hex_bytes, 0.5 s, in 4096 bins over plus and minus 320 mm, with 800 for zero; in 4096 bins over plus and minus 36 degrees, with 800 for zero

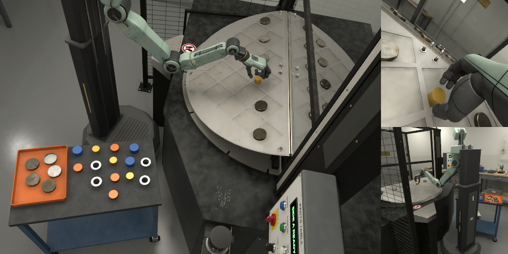R 497 1281 1291, 26 97 -4, 96 -26 -10, 49, tips 20 21 148, 31 90 150, 8 89 150, -13 49 72. Base. Camera 2292, 8 81 58, 100 -9 0

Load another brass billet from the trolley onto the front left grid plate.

6185FB73A85D7CA9BA7717FE7F17FF7FE80D80480080980480080281B800800800
